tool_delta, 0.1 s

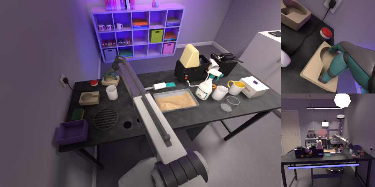R -272 714 810, 0 100 0, -99 0 12, 93, tips 14 -6 123, 23 102 120, 6 102 124, -8 31 78, -18 32 70. Base. Camera 757, 0 75 67, 100 0 0

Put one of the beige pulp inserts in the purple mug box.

R499501499500500500501t500498499i500500500m500501499r500500500l500500500
